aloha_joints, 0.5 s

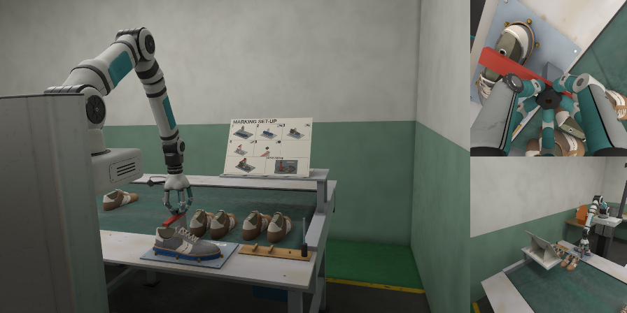R joints -3 52 102 0 26 24, 573 25 142, -1 0 -100, 93 -37 0, 29, tips 0 -22 146, 22 -8 146, 14 18 146, -14 18 146, -22 -7 146. Torso joints 892. Base. Camera -626 -633 578, 93 32 -17, 32 -95 -5
[-0.048, 0.916, 1.779, -0.001, 0.450, 0.423, 0.18, 0.000, -0.022, 0.146, 0.022, -0.008, 0.146, 0.014, 0.018, 0.146, -0.014, 0.018, 0.146, -0.022, -0.007, 0.146, 0.892, 0.000, 0.000, 0.000]

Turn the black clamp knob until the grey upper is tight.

[-0.048, 0.915, 1.781, -0.001, 0.445, 1.460, 0.09, 0.000, -0.012, 0.141, 0.007, 0.000, 0.138, 0.004, 0.007, 0.139, -0.005, 0.007, 0.138, -0.007, -0.004, 0.139, 0.892, 0.000, 0.000, 0.000]
